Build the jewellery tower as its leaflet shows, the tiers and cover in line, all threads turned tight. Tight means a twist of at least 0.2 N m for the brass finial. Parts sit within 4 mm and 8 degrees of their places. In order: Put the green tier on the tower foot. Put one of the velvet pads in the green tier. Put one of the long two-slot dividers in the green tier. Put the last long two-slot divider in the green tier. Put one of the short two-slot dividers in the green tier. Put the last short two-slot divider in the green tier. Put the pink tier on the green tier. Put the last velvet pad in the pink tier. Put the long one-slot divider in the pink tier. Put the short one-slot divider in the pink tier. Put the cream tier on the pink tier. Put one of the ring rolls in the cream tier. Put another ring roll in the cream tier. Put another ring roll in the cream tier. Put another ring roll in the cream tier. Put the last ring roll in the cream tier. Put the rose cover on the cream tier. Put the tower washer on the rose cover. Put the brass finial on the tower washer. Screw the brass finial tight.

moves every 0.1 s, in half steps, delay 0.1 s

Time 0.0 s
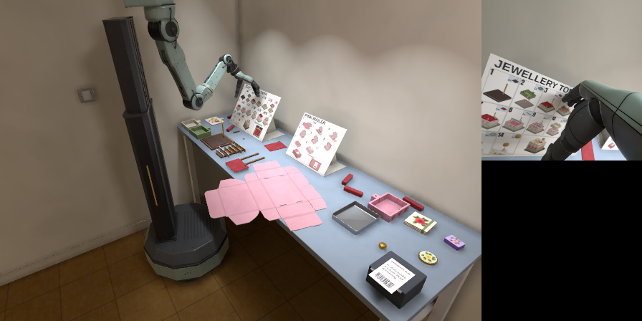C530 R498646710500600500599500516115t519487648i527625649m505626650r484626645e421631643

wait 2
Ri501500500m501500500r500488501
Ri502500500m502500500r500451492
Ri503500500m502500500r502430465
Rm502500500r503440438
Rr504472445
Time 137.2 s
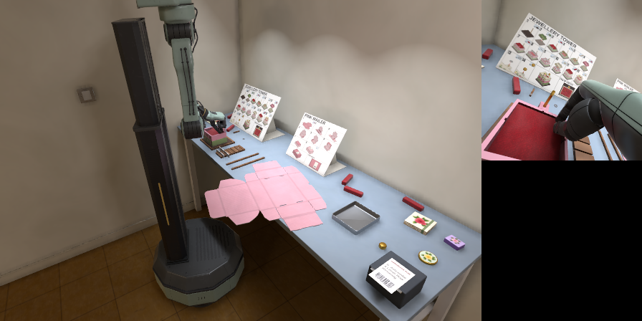C530 R456684656516597518591478535000t519542650i523561650m508554577r486550570e436631546

R495496496i499502501
R496494498t500499500i499503501
R496492498t500497499i499505501
R498494499t500494499i499509500m500499503r500499503
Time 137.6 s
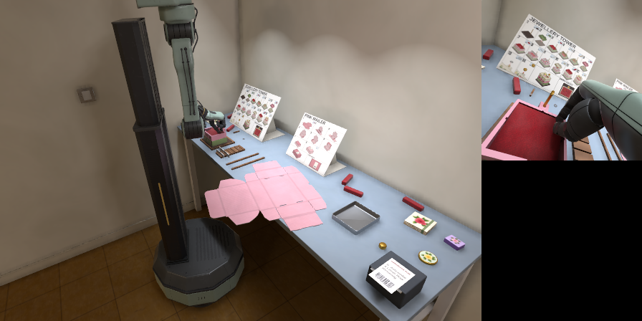C530 R455683655516597519591478535000t519541649i522564651m508554578r486550570e437631546

Rt500497499i499508500m500499507r500499506
Rt500499500i499505499m500499509r500499507
Rt500503500r500499506
Rt500504500m500499504r500499504
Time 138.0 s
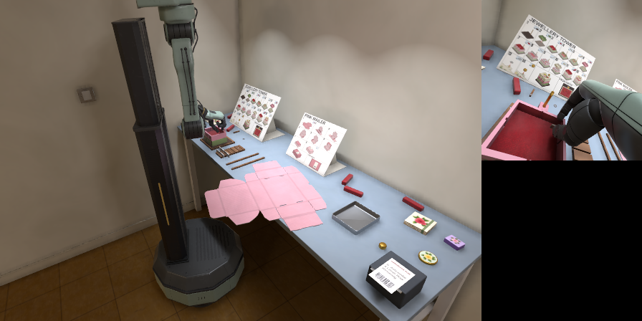C530 R455682655516597518591478535004t519539649i521570650m508552586r486549577e437631546

Rt500504500m500500503
hold
Rr500500501
R501498498t500499500
R502490486496500500500t500499500
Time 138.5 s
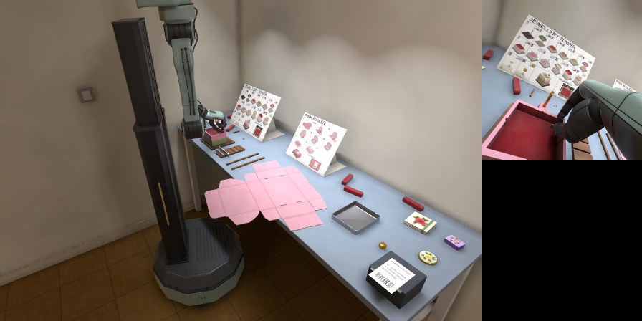C530 R455682655516597518591478535000t519542649i521570650m508552589r486548579e437631546

R506480469490500502500
R511478443482500505500
R515486421475500506500
R519512414471502506500
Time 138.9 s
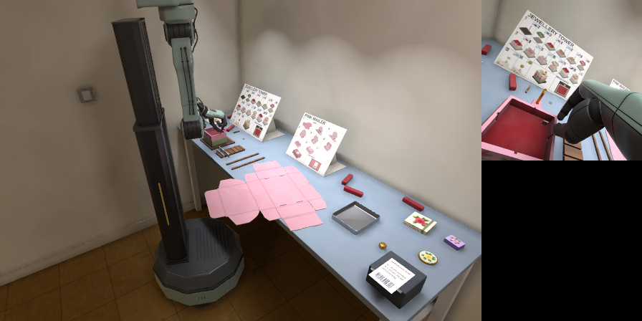C530 R456679645514599509592484537001t519542649i521570650m508552589r486548580e436629539

R517540417468502507500
R515560427471502506500
R511564439473502505500
R506552463483500503500
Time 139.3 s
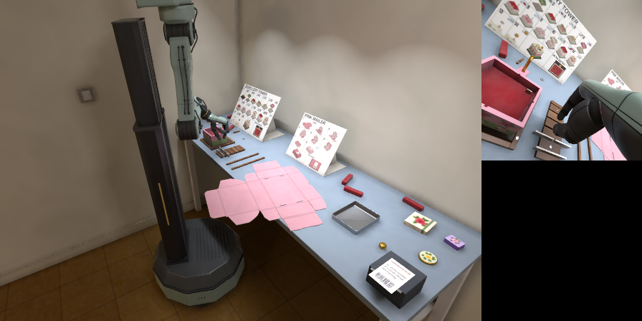C530 R459686629509599489593495538001t519542649i521570650m508552589r486548580e433627534

R503536484493500501500
R503520495
hold
hold
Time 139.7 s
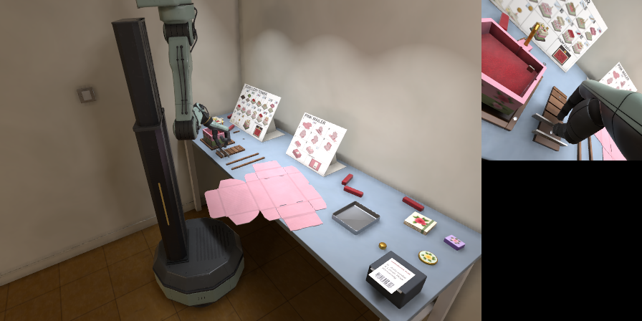C530 R460695623508598481593500538001t519542649i521570650m508552589r486548580e431626533

hold
hold
R500514500
R499526502
R501530503
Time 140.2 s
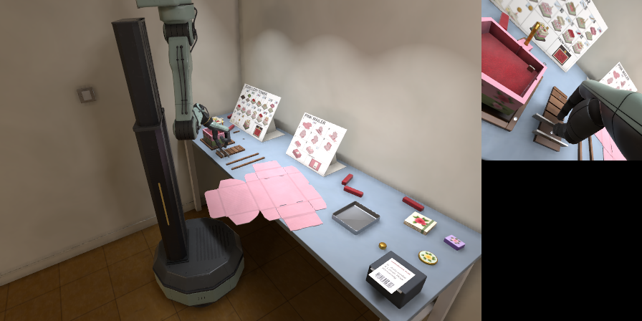C530 R460697623508598481593500538001t519542649i521570650m508552589r486548580e431627534

R501524503
R500514500
hold
Ri500501500
